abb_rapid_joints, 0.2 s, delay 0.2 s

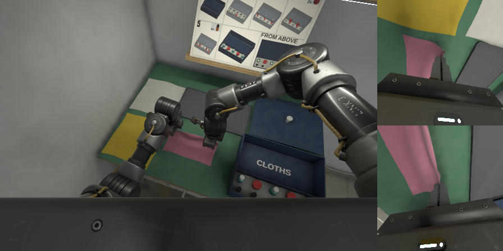R joints 77 6 -126 92 -56 -23 106, 455 -99 62, 14 -5 -99, 93 -33 15, 2. L joints 16 -7 -24 84 1 -93 94, 513 64 62, 14 -5 -99, 93 -33 15, 2. Torso joints 904. Base. Head 0 60. Camera 117 0 783, 50 0 -87, 0 -100 0
T_ROB_R: MoveAbsJ [76.8,5.6,-125.6,92.0,-56.1,-22.6,106.3], vmax, fine, tool0;
T_ROB_R: g_MoveTo 2.0;
T_ROB_L: MoveAbsJ [16.3,-6.7,-23.8,83.8,0.7,-93.0,94.4], vmax, fine, tool0;
T_ROB_L: g_MoveTo 2.0;
Set_torso [903.8];
Set_base [0.0,0.0,0.0];
Set_head [0.0,59.9];

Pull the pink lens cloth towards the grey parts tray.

T_ROB_R: MoveAbsJ [73.5,7.0,-124.0,78.8,-52.5,-14.8,93.3], vmax, fine, tool0;
T_ROB_R: g_MoveTo 0.0;
T_ROB_L: MoveAbsJ [24.1,-9.9,-22.3,66.2,0.9,-86.9,93.7], vmax, fine, tool0;
T_ROB_L: g_MoveTo 0.0;
Set_base [0.2,0.0,0.0];
Set_head [0.2,59.9];
